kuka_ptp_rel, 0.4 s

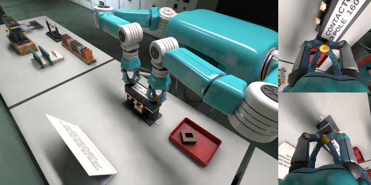R joints 84 50 -64 119 97 -96 -20, 366 -144 148, -1 -1 -100, -28 96 -1, 20, tips 0 -17 122, 17 0 122, 0 17 122, -17 0 122. L joints 96 28 -72 107 -82 90 -2, 345 7 145, 0 0 -100, -17 -99 0, 20, tips 0 16 122, 16 0 122, 0 -17 122, -17 0 123. Torso joints 456. Base. Camera 670 288 588, -45 -55 -70, -79 61 3

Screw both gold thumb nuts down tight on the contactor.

R: PTP_REL {A1 1.78, A2 0.97, A3 -2.09, A4 0.37, A5 0.67, A6 1.96, A7 49.69}
R: GRIP(5.0)
L: PTP_REL {A1 -1.64, A2 -0.62, A3 2.13, A4 -0.06, A5 -1.14, A6 2.19, A7 -49.72}
L: GRIP(4.5)
